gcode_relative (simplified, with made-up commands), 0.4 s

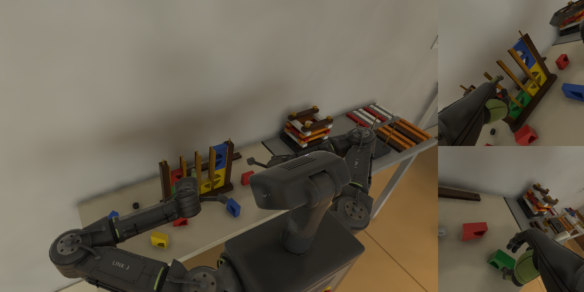R 392 -281 832, 1 0 -100, 62 -78 0, 38, tips 15 20 124, 23 73 125, 6 73 125, -10 40 66, -21 39 59. L 408 75 923, 23 -10 -97, -89 37 -26, 0, tips 27 -83 87, 27 -144 96, 5 -40 64, -10 -37 59, -21 -38 54. Base. Camera -190 346 1736, 64 -40 -66, -49 -87 5

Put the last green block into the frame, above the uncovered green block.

T1 G91 G1 X-0.2 Y0.1 Z-18.1 A0.0 B0.0 C0.0 S38.0
